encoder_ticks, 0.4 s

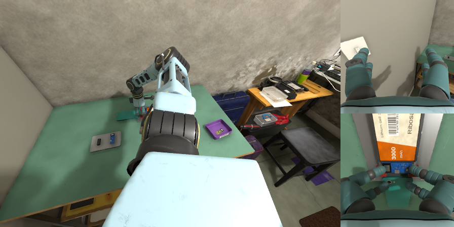R joints 6 96 -49 71 112 -53 -133, 292 -668 20, 0 -3 -100, -23 97 -3, 40, tips 19 -28 112, 19 28 112, -19 24 111, -19 -24 111. L joints 2 31 63 133 -79 85 -117, 378 369 439, 84 -53 -7, -54 -83 -12, 112, tips 19 66 131, 19 -66 131, -19 -66 131, -19 66 131. Torso joints 672. Base. Head -85 45. Camera 58 -81 615, 6 -70 -71, -100 -9 0
2122,3143,1494,2851,3319,1450,540,40,19,-28,112,19,28,112,-19,24,111,-19,-24,111,2071,2402,2764,3562,1147,3021,722,112,19,66,131,19,-66,131,-19,-66,131,-19,66,131,672,0,0,2048,1081,2561

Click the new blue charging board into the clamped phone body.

2122,3109,1502,2822,3296,1448,535,25,19,-25,111,19,25,111,-19,23,111,-19,-23,111,2071,2405,2759,3566,1144,3017,726,112,19,66,131,19,-66,131,-19,-66,131,-19,66,131,672,0,0,2048,1082,2560
